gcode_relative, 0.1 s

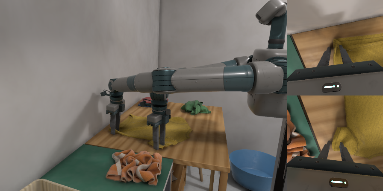R 533 210 778, -2 -5 -100, -36 -93 6, 40. L 802 120 778, 9 -6 -99, -5 -100 6, 38. Base. Camera 334 1135 1254, 28 -93 -24, -96 -29 1

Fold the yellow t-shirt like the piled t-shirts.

T1 G91 G1 X0.1 Y-0.8 Z-2.0
T2 G91 G1 X-0.7 Y-0.1 Z-1.6
